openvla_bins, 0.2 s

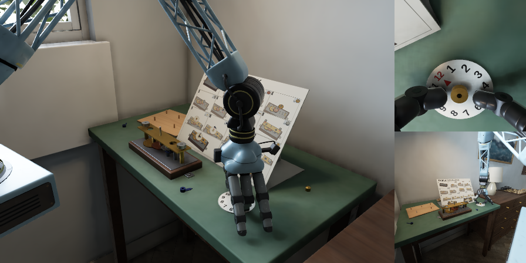R 103 177 802, -1 91 41, 20 40 -89, 32, tips 0 -29 158, 30 125 157, 0 27 160, -30 124 157. Base. Camera 494, 0 -92 -40

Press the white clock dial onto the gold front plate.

128 128 128 128 128 128 47 128 130 128 128 128 128 128 126 128 128 128 128 128 128 128
